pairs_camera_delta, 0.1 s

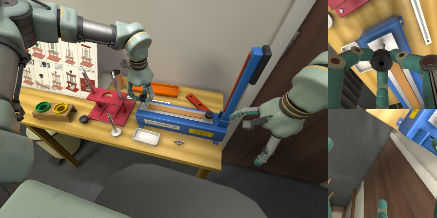R 272 71 467, 1 50 87, 25 -84 48, 142, tips 0 -82 147, 71 41 147, -71 41 147. L -84 -51 656, 0 64 77, 20 -75 63, 27, tips 0 20 146, 19 -11 146, -19 -11 146. Base. Head 17 50. Camera 1476, 0 -64 -77

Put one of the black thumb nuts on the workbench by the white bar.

R: position x=+0 y=+0 z=+0 | L: position x=+3 y=-1 z=+0 grip=-15 thumb thumb_x=+0 thumb_y=-11 thumb_z=-5 index index_x=-13 index_y=+7 index_z=-6 middle middle_x=+12 middle_y=+7 middle_z=-6 | base forward=+0 left=+0 turn_left=+0.0 | head pan=-0.1 tilt=+0.0
